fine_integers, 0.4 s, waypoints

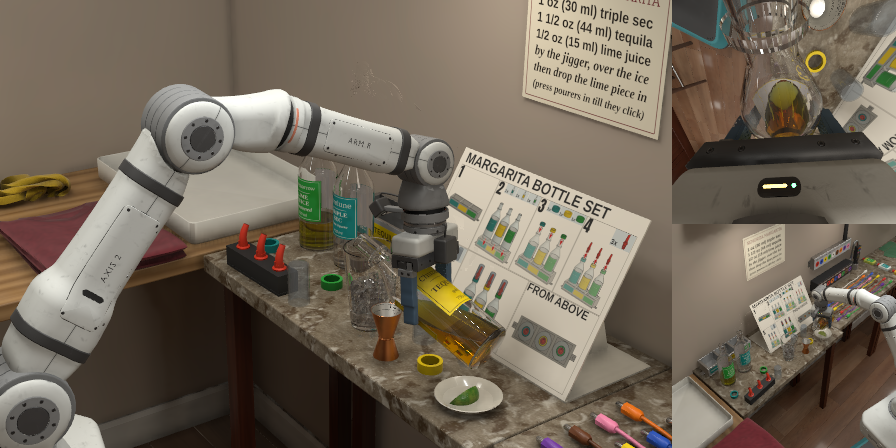R 654 54 142, -1 -15 -99, 85 51 -9, 77. Base. Camera 23 -1228 865, 33 86 -38, 93 -36 0
65368,5438,14194,15026,26763,-2133,7702,0,0,0

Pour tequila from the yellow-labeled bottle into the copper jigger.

64272,3127,12581,20588,22490,-1487,6708,0,0,0
